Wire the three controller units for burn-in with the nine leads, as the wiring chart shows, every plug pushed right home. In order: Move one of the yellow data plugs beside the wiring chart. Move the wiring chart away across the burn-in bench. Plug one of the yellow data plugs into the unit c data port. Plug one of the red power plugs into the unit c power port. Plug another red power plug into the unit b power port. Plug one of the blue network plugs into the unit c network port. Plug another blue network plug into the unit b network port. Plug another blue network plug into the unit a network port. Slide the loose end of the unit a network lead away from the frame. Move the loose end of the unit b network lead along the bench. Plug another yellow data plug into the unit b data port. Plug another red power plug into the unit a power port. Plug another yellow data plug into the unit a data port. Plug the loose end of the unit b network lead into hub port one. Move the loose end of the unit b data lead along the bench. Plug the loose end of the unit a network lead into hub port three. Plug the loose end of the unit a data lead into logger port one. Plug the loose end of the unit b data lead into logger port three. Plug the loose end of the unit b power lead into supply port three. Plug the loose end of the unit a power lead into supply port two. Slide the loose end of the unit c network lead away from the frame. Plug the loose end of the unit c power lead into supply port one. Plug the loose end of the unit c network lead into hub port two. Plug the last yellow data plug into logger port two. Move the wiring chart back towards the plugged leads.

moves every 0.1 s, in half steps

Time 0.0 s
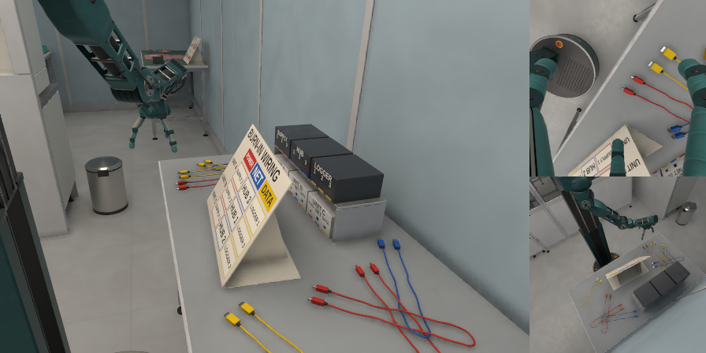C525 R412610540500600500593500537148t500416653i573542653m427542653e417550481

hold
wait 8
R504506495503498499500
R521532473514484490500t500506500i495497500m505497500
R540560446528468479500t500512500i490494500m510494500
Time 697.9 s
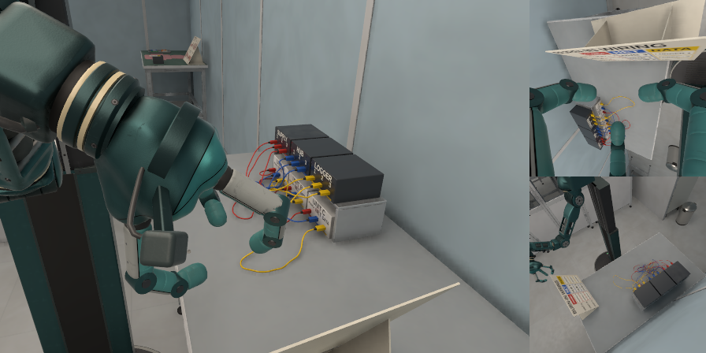C525 R492554319539587530410529532053t500465641i530517640m470517640e425548352

B517500517
B533501534
R507504492500498500500 B544502545
B545502545
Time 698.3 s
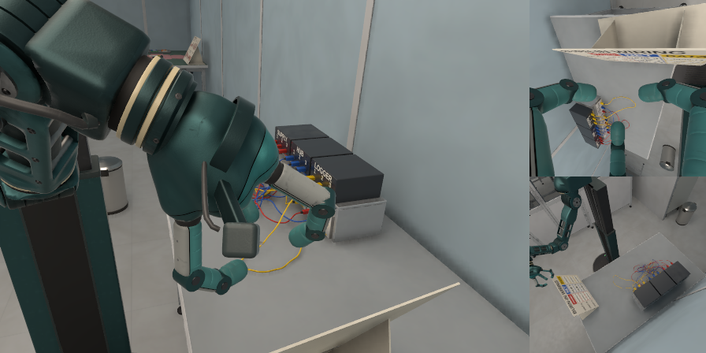C525 R504553319536587532408529525053t500465641i530517640m470517640e435548345

B537501535
B520500519
hold
R483488521
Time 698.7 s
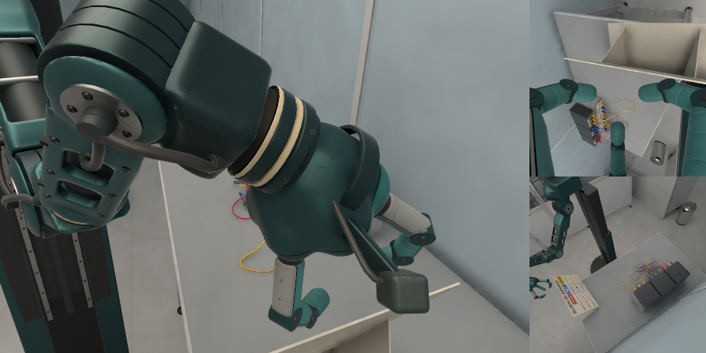C525 R518555315533587536406528518053t500465641i530517640m470517640e445548339

hold
hold
hold
hold
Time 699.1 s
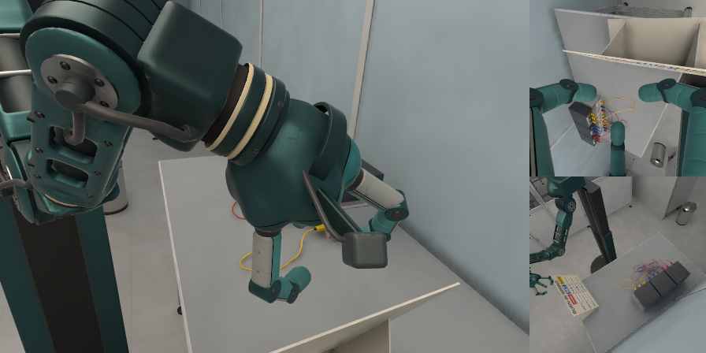C525 R515554318534587535406529518053t500465641i530517640m470517640e444548340

hold
R497496505
hold
hold
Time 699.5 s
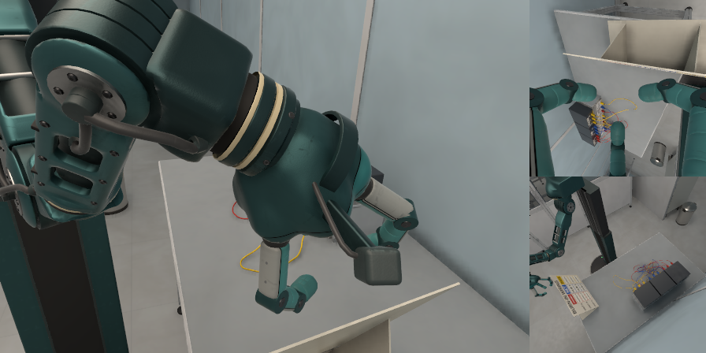C525 R515554318534587535406529518053t500465641i530517640m470517640e444548340

R505538504504502502500
R511578510508502502500
R509596518510502503500
R506584520508504502500
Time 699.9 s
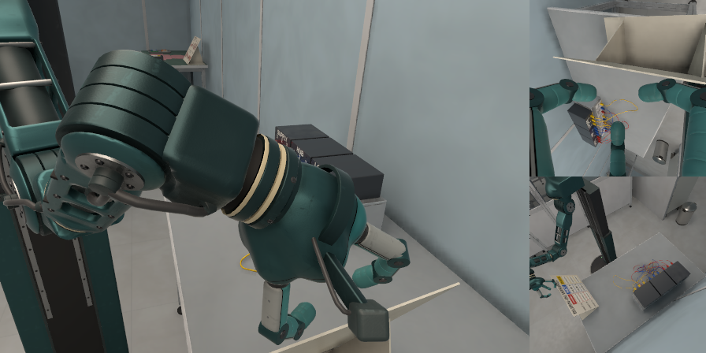C525 R517566320533586539406527520053t500465641i530517640m470517640e442553344

R501552516
R499520506
hold
hold
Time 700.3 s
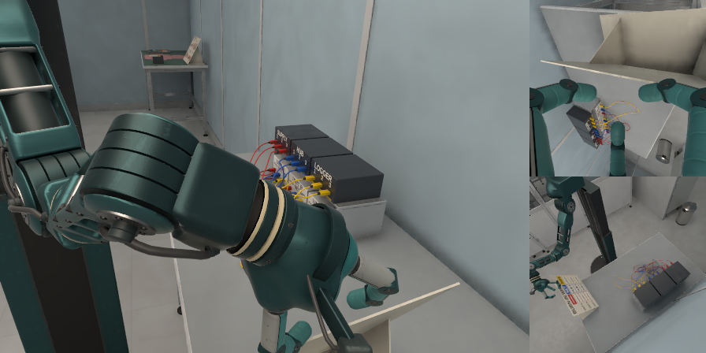C525 R517573322533585540406526522053t500465641i530517640m470517640e440556346

hold
hold
R502524510
R507550519
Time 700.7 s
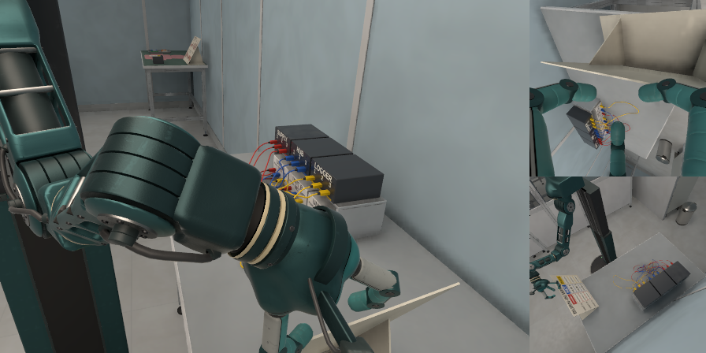C525 R517575322533586540406526522053t500465641i530517640m470517640e440556347

R507562521
R508556520
R506548516
R505546518
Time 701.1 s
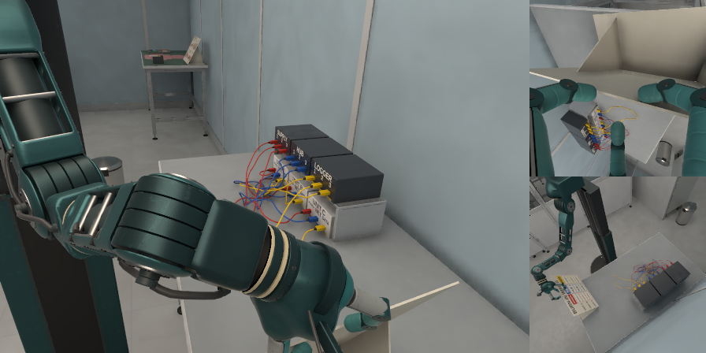C525 R519587326533586540406526522053t500465641i530517640m470517640e438560351

R505532513501500498500
R503530512
R501518507
R501506503t500501499
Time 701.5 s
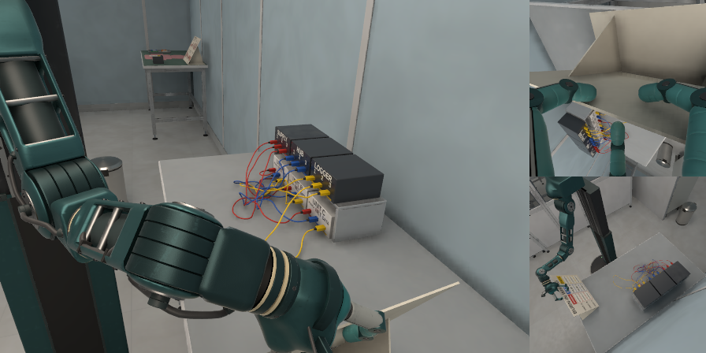C525 R520592328534585540406527522053t500464641i530517640m470517640e437562354

hold
Rt500502497i498499496m502499496
Rt500505496i496498496m504498496
Ri496498497
Ri496498499m504498499
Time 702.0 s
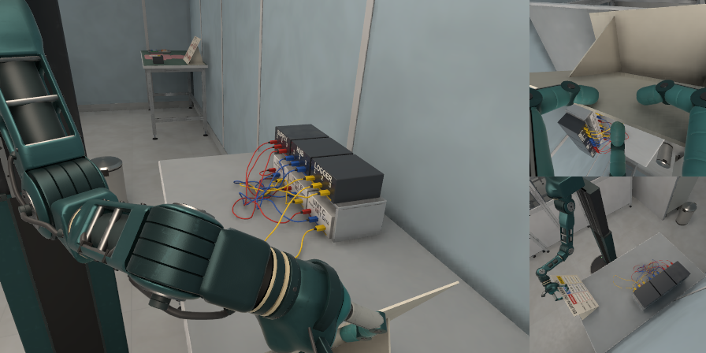C525 R520593328534585540406527522046t500468637i527516637m473516637e437562354

Ri495497500m505497500
hold
Rt500502500i496497500m505497500
Rt500503500i495497500m505497500
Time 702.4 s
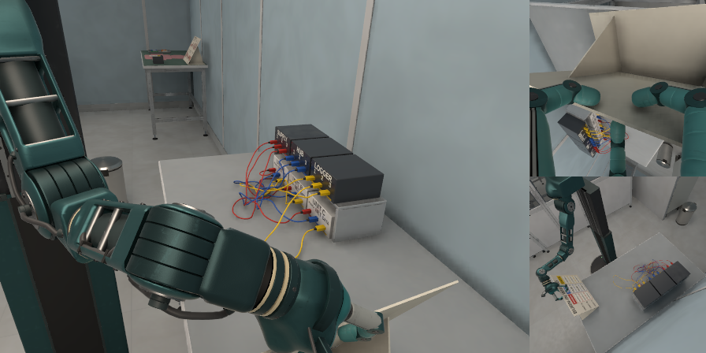C525 R520593328534585540406527522038t500470636i522513637m477513637e437562354

Rt500504500m505497500
Rt500506500i495497500m505497500
Ri495497500m505497500
Rt500505500i495497500m505497500
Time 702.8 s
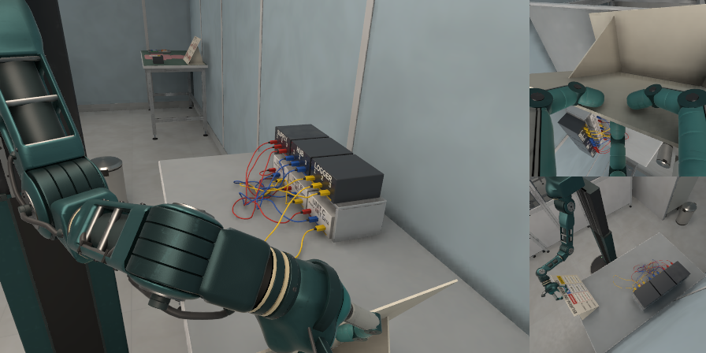C525 R520593328534585540406527522026t500475637i517510637m483510637e437562354

Rt500505500i495497500m505497500
Rt500505500i495497500m505497500
Rt500505500i495497500m505497500
Rt500505499i495497499m505497499
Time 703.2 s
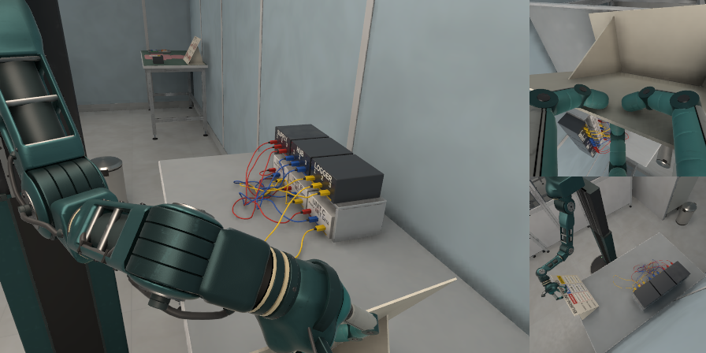C525 R520593328534585540406527522014t500480637i512507637m489506637e437562354

Rt500506499i497499499m505497499
Rt500506499i500500499m501500499
Rt500506499
Rt500506499
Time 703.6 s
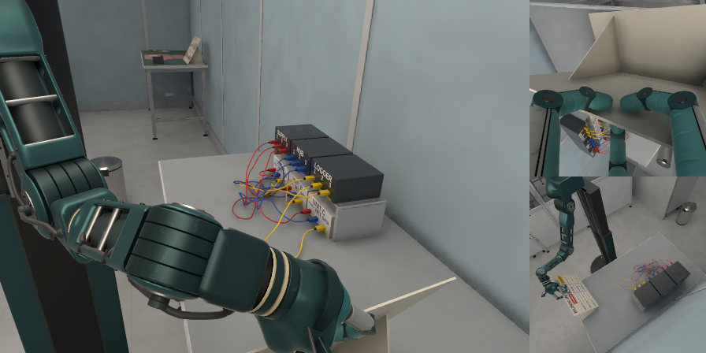C525 R520592328534585540406527522009t500485637i511506637m490506637e437562354

Rt500506499
Rt500506499
Rt500506499m501499499
Rt500506499
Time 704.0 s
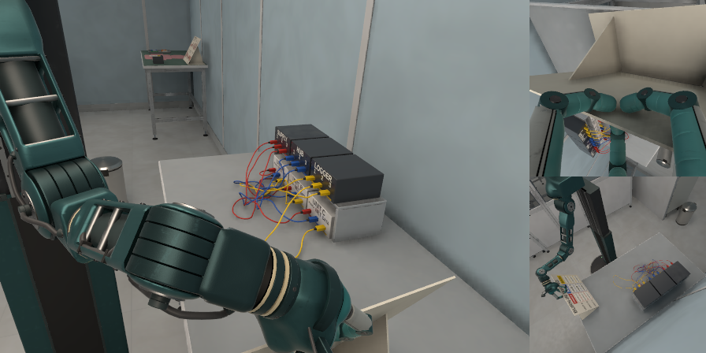C525 R520592328534585540406527522007t500489638i511506636m489506637e437562354

Rt500502498i499500500
Rt500508493i491495493m511494492
Rt500514487i483490485m519489483
Rt500518483i479488479m524486476
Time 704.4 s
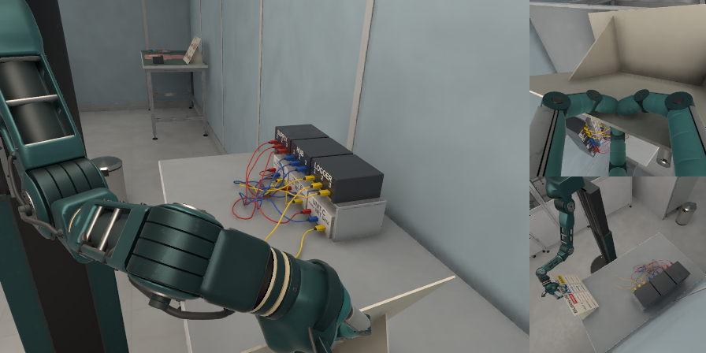C525 R520593329533585540406526522003t500492636i507504634m489507636e437562354

Ri481489481
Rt500517485
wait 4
R501498498
hold
hold
hold
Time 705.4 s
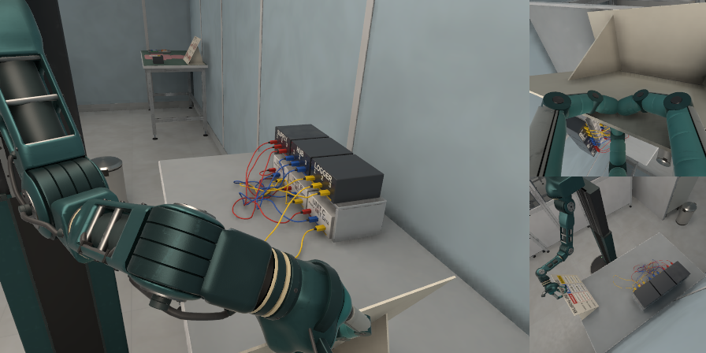C525 R520593328533585541406526522002t500493636i506504634m489507636e437561353

R489486523
R477472549
R471468564496500498500
R471468566495498497500
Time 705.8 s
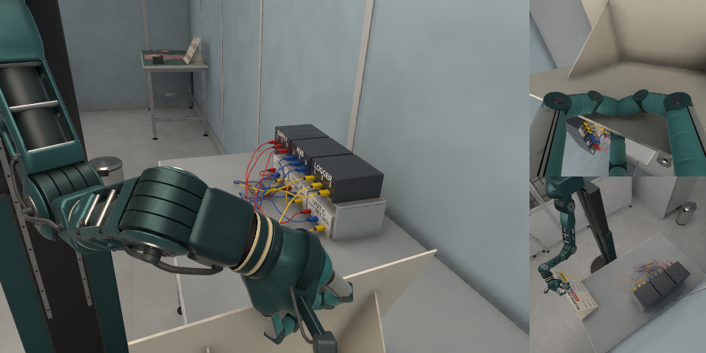C525 R515588338534586539406527522001t500493635i506504634m489506636e433566359

R470460561493492497500
R473452556493484497500
R474456550493476497500
R476464546494468495500
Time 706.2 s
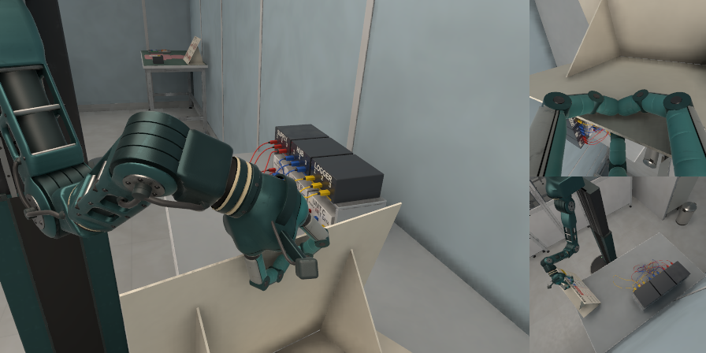C525 R509579349532587538405531509001t500494635i506504634m489506637e430569364

R476474546494464495500
R475480548492462494500
R474484550494462495500
R473486551495462496500
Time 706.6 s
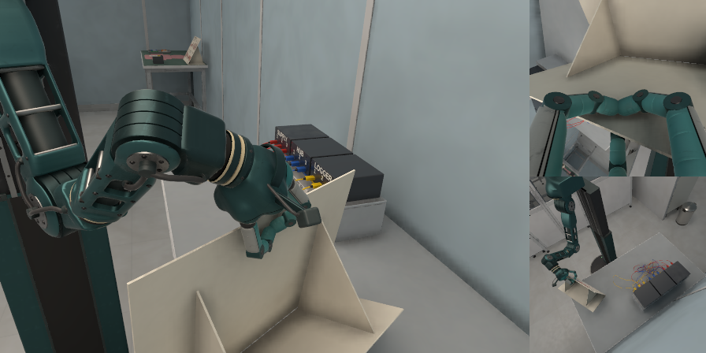C525 R504575359525588541408534482001t500494635i506504634m489506637e430569365

R475486552497460496500
R475486557501460498500
R476486559502462501500
R477488562502462501500
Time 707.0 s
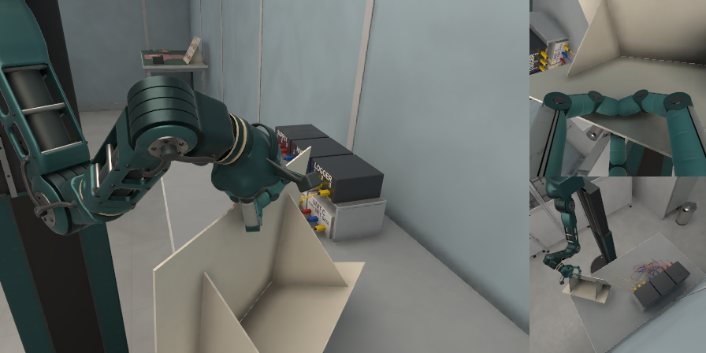C525 R498573372513588546417535457001t500494635i506504634m489506637e432569366

R477488567500460500500
R476488568500460500500
R477490571500462500500
R478490574502462501500
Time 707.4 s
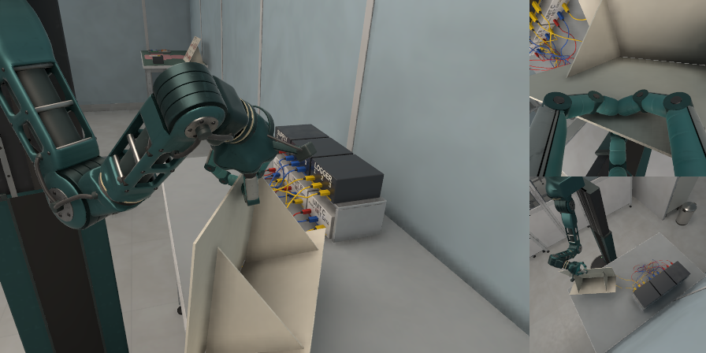C525 R493571386500588547432535435001t500494635i506504634m489506637e435568370

R478492578502462501500
R477496580502462501500
R477498584500464500500
R479498585500464500500
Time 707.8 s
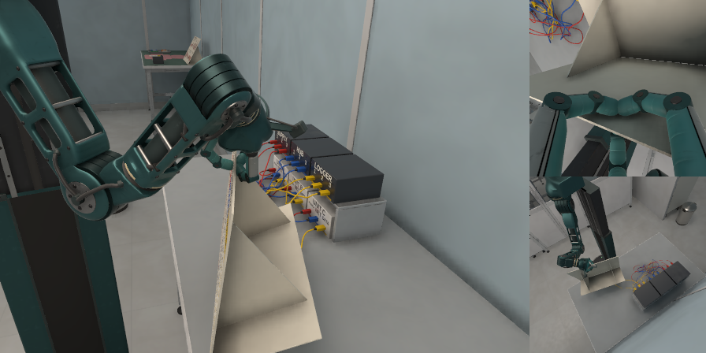C525 R488571403487588545452535419001t500494635i506504634m489506637e438568376

R481498586500466500500
R482498584502468501500
R483498585502470501500
R483498585502470501500
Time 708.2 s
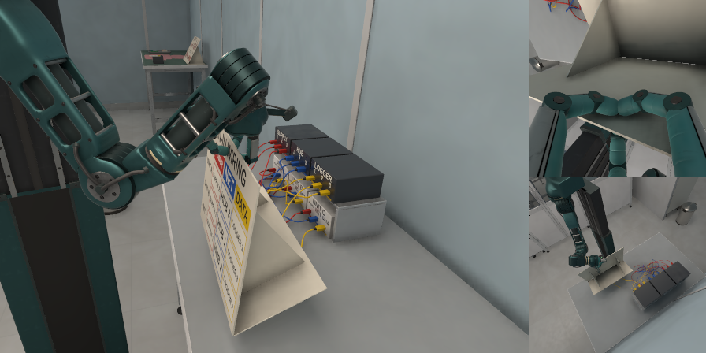C525 R484571421476588541472534410001t500494635i506504634m489506637e441567384

R483498585501472503500
R485500586498472504500
R485502586497474507500
R485504586495476511500
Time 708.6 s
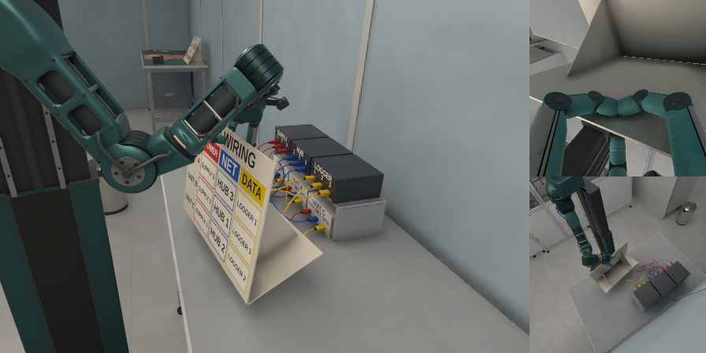C525 R480571439465587533489532406001t500494635i506504634m489506637e445565393

R485508586495484511500
R485512586496494509500
R484514583496500509500
R483512576497502507500
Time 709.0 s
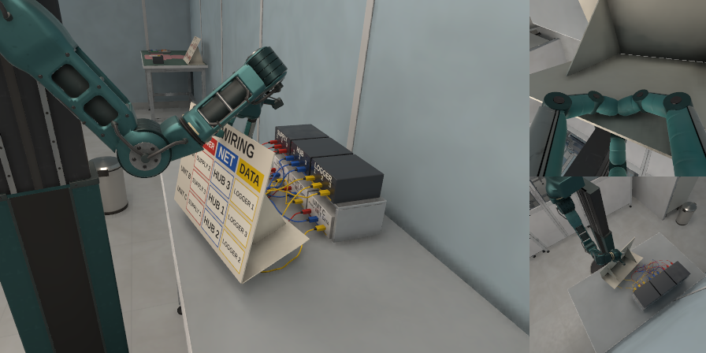C525 R477574457457586528492527404001t500494635i506504634m489506637e446562403

R488508548
R496502518499500502500
hold
hold
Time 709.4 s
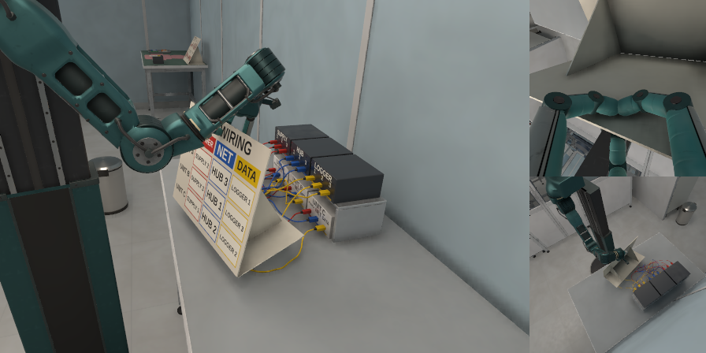C525 R476575461455585527492526404001t500494635i506504634m489506637e446562406

hold
hold
R510518503
R519536502
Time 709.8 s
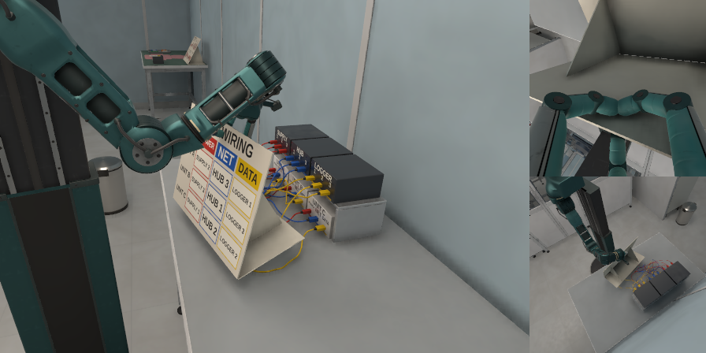C525 R477577461455585527492526404001t500494635i506504634m489506637e446562406

R519542502
R517536502
R517530506
R521524512
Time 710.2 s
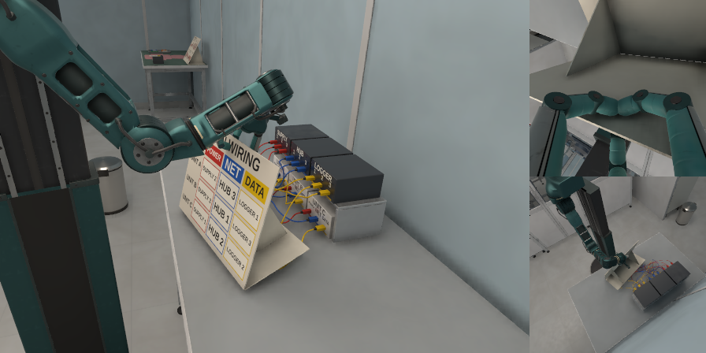C525 R481585463455585527491526404001t500494635i506504634m489506637e447562406

R529518518
R536516522
R536516522
R534514521
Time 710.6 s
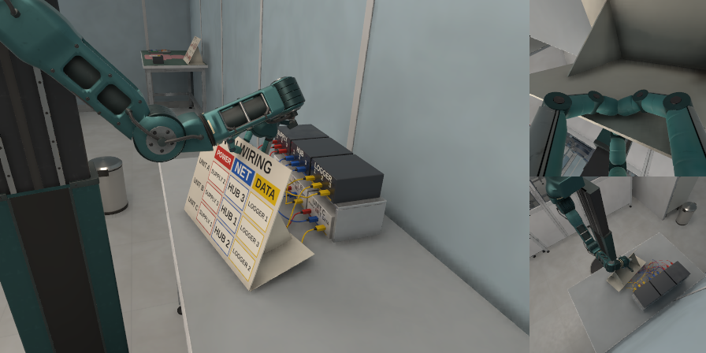C525 R488589467455585527491526404001t500494635i506504634m489506636e452557409

R529514518
R525514517t500515486
R521514512
R517512510
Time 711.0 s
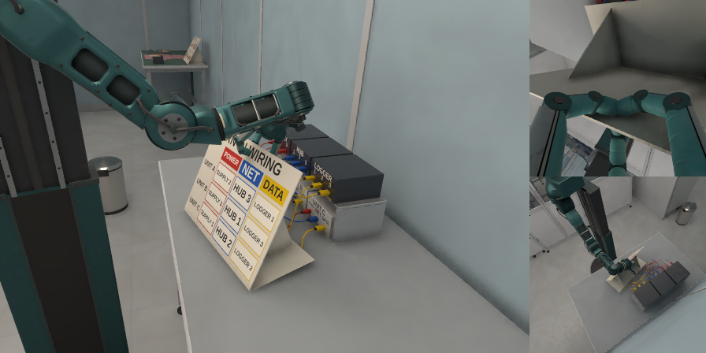C525 R493591470455585527491525404001t500494635i506503635m488507636e457552411

hold
R504506500
hold
hold
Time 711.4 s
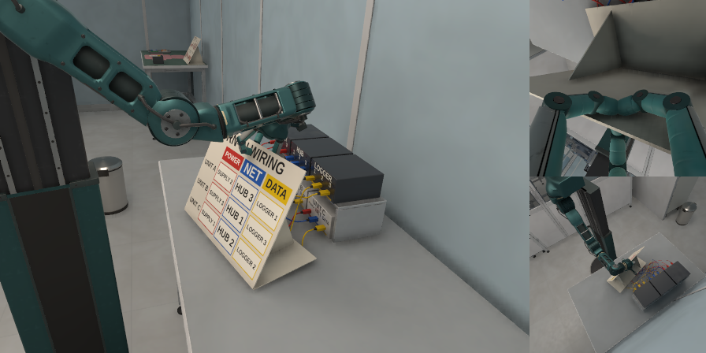C525 R494591471455585527491526404001t500494635i506503634m488507636e458551412

hold
hold
R501508494t500514487m524486478
R501506494t500506493i491495488m516491486
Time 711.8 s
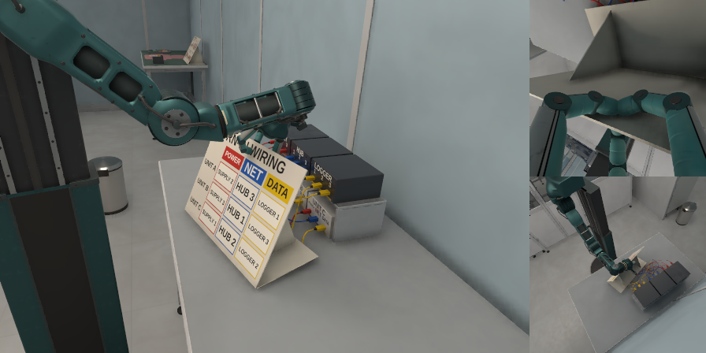C525 R494591472455585527491526404001t500494635i506503634m489507636e458550412

R501504494t500489500i508504498m498501496
R504504495t500476503i520512502m485509501
R505498498t500473505i522512504m482510502
R507488499t500480503i518511504m483510503
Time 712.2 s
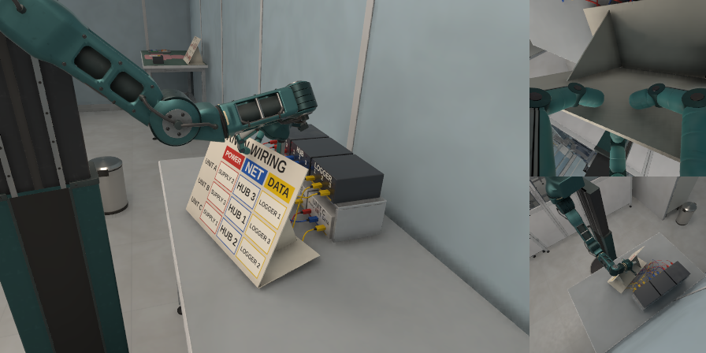C525 R495591471455585527491526404039t500470638i523513636m476514636e458550412

R507476499t500493500i508505501m493504501
R512466499
R515454496t500502499
R520446494
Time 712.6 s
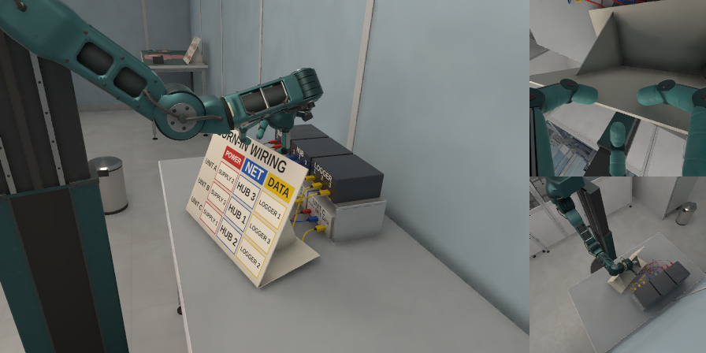C525 R497583471456585527491526404049t500467637i528516636m472516636e461548412

R522438495t500501499
R522438495
R514460498
R504484500
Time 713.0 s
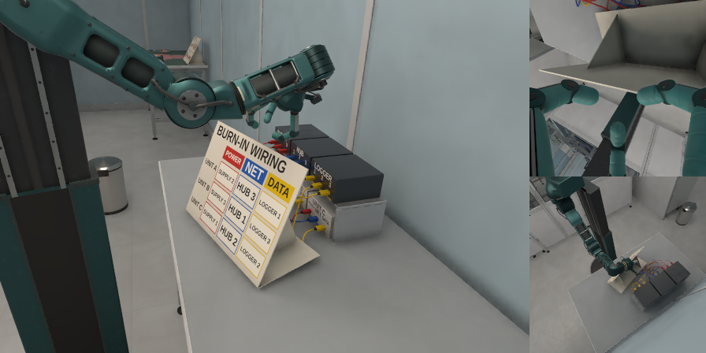C525 R501573470456585527491526404048t500468636i528516636m472516636e465542413

hold
hold
R495474524501502479500
R492448549504502455500
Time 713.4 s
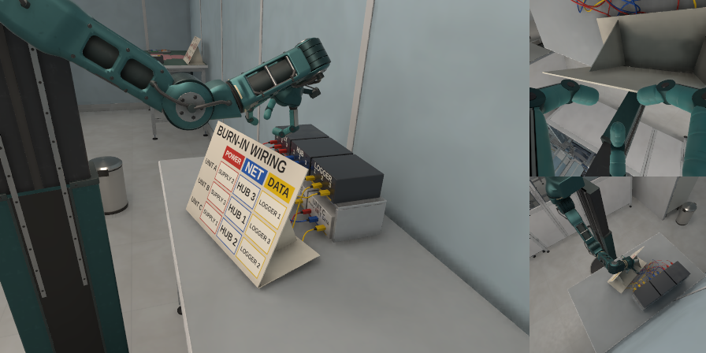C525 R501569473464589528493528404048t500468636i528516636m472516636e464543414

R487444560505502444500
R487456560504502446500
R487470558504502446500
R490482557504502446500
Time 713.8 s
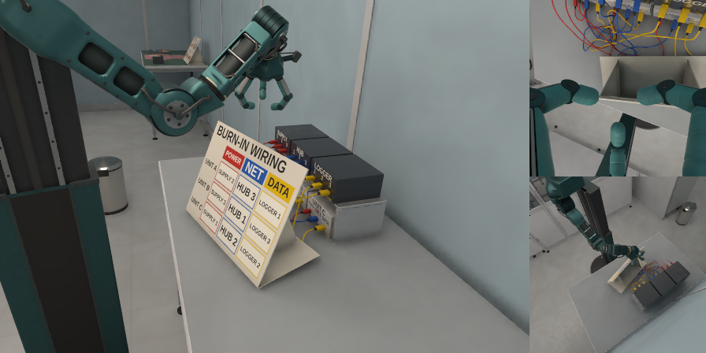C525 R500561486502595531504531405048t500468636i528516636m472516636e455549421

R490496557504502446500
R490506557504502446500
R490518557502502445500
R489524555503502448500
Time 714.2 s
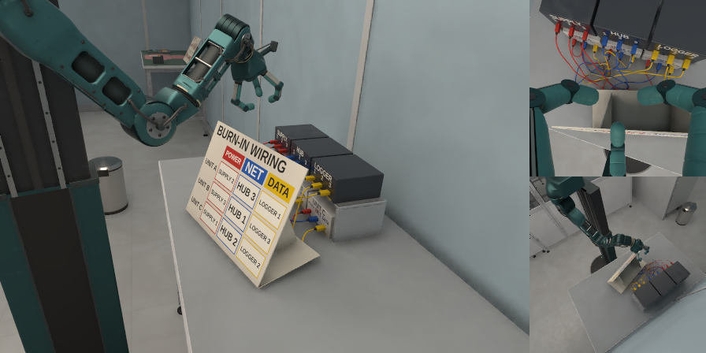C525 R499563498538587533514529405048t500468636i528516636m472516636e443556425

R492518534503500466500
hold
R503502499501500498500
hold
